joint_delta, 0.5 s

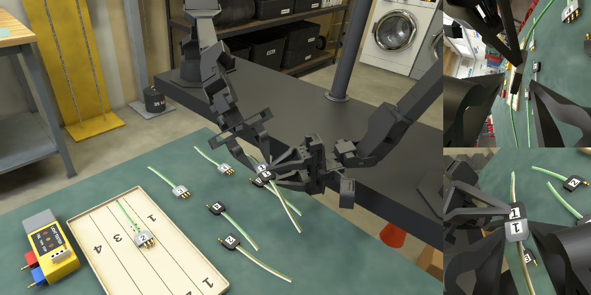R joints 54 43 65 39 41 148, 370 107 104, 0 70 -71, 89 -32 -32, 32. L joints 52 18 141 16 -56 87, 371 145 97, 76 -60 -24, -23 11 -97, 36. Camera 790 403 518, -57 -57 -59, -71 70 2

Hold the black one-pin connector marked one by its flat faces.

R500500500500500500490 L498507491499501501476
